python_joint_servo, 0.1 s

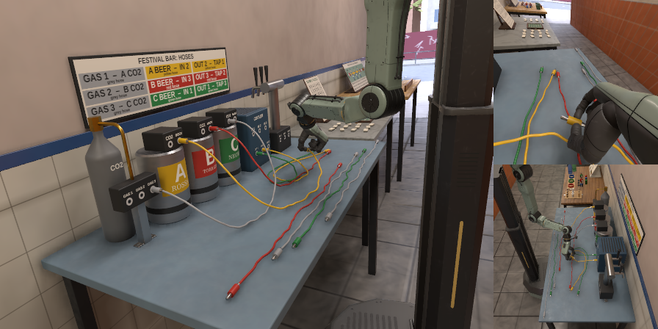R joints 39 -5 95 -30 -77 117, 356 -349 885, 41 -20 -89, -76 -61 -22, 0, tips 21 42 127, 26 69 130, 8 54 75, -14 52 68. Torso joints 838. Base. Camera 130 1064 1309, 32 -90 -31, -95 -31 -9
arm.servo_j([0.676, -0.092, 1.664, -0.530, -1.345, 2.038])
arm.gripper.move(0.000)
arm.move_thumb(0.021, 0.042, 0.127)
arm.move_index(0.026, 0.069, 0.130)
arm.move_middle(0.008, 0.054, 0.075)
arm.move_ring(-0.014, 0.052, 0.068)
torso.move(0.838)
base.move(0.000, 0.000, 0.000)

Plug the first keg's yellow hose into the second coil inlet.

arm.servo_j([0.740, -0.082, 1.727, -0.400, -1.282, 1.756])
arm.move_thumb(0.024, 0.059, 0.119)
arm.move_index(0.028, 0.053, 0.121)
arm.move_ring(-0.014, 0.052, 0.067)
